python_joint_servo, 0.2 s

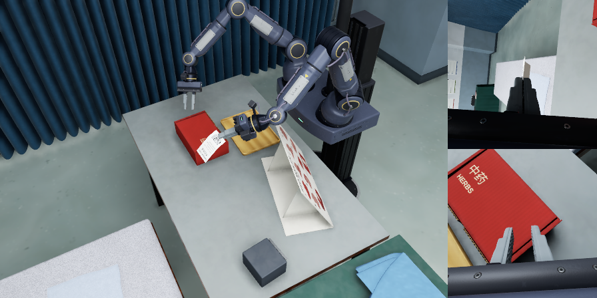R joints 16 44 0 80 24 42 -91, 609 -247 927, 33 49 -81, 82 -57 0, 25. L joints -25 30 -37 106 -62 -32 -37, 626 164 1088, 83 -39 -39, -43 -1 -90, 0. Torso joints 542. Base. Camera 1046 1159 2132, -27 -64 -72, -89 44 -6
right.servo_j([0.281, 0.769, -0.007, 1.402, 0.414, 0.733, -1.594])
right.gripper.move(0.025)
left.servo_j([-0.444, 0.526, -0.639, 1.857, -1.086, -0.558, -0.642])
left.gripper.move(0.000)
torso.move(0.542)
base.move(0.000, 0.000, 0.000)

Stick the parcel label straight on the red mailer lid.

left.servo_j([-0.604, 0.595, -0.647, 1.877, -0.836, -0.500, -0.775])
